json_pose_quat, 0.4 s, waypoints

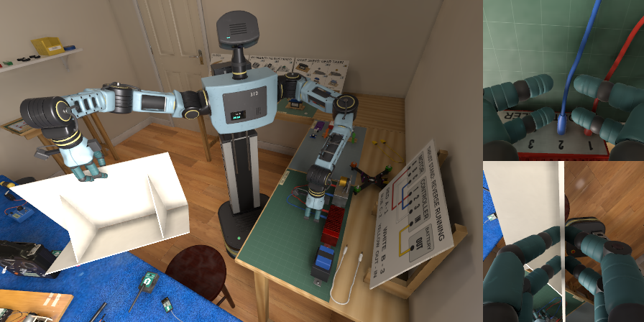R 405 -550 391, -17 0 -99, -99 0 17, 0, tips 19 -6 130, 19 6 130, -19 6 130, -19 -6 130. L 509 145 20, 2 3 -100, -74 68 0, 17, tips 19 16 109, 19 -17 109, -19 -16 109, -19 16 109. Base. Camera 1009 -254 800, -76 18 -62, 29 96 -8
{"right": {"position": [0.405, -0.550, 0.391], "rotation": [0.062, 0.703, -0.706, -0.060], "gripper": 0.000, "thumb": [0.019, -0.006, 0.130], "index": [0.019, 0.006, 0.130], "middle": [-0.019, 0.006, 0.130], "ring": [-0.019, -0.006, 0.130]}, "left": {"position": [0.509, 0.145, 0.020], "rotation": [0.017, -0.403, 0.915, 0.007], "gripper": 0.017, "thumb": [0.019, 0.016, 0.109], "index": [0.019, -0.017, 0.109], "middle": [-0.019, -0.016, 0.109], "ring": [-0.019, 0.016, 0.109]}, "base": [0.000, 0.000, 0.000]}

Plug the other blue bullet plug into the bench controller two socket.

{"right": {"position": [0.405, -0.549, 0.392], "thumb": [0.019, 0.020, 0.114], "index": [0.019, -0.034, 0.091], "middle": [-0.019, -0.035, 0.087], "ring": [-0.019, 0.034, 0.092]}, "left": {"position": [0.488, 0.161, 0.109], "rotation": [0.034, -0.493, 0.869, 0.020], "thumb": [0.019, 0.017, 0.109], "middle": [-0.019, -0.017, 0.109], "ring": [-0.019, 0.017, 0.109]}}
